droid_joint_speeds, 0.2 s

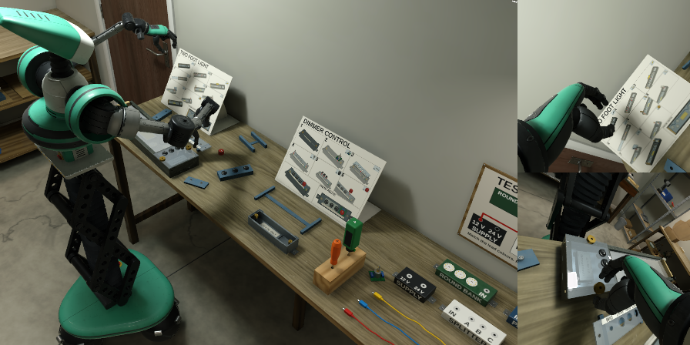R joints 61 19 -75 57 101 -90 -109, 443 -65 955, 0 1 -100, -80 60 1, 37, tips 15 20 124, 23 73 125, 7 73 125, -10 40 66, -21 39 60. L joints 52 54 -32 98 55 -62 6, 603 283 1249, 35 3 -94, -88 34 -32, 40, tips 15 -19 124, 23 -74 125, 6 -74 126, -10 -40 66, -22 -39 60. Torso joints 428. Base. Camera -537 -1594 2232, 53 58 -62, 74 -67 2

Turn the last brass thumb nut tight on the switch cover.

[0.27, -0.75, -0.39, -0.89, -0.35, -0.81, -1.79, 0.61, 0.000, 0.000, 0.000, 0.000, 0.000, 0.000, 0.000, 0.000, 0.000, 0.000, 0.000, 0.000, 0.000, 0.000, 0.000, 0.00, 0.00, 0.00, 0.00, 0.00, 0.00, 0.00, 0.58, 0.000, 0.000, 0.000, 0.000, 0.000, 0.000, 0.000, 0.000, 0.000, 0.000, 0.000, 0.000, 0.000, 0.000, 0.000, 0.001, 0.000, 0.000, 0.00]
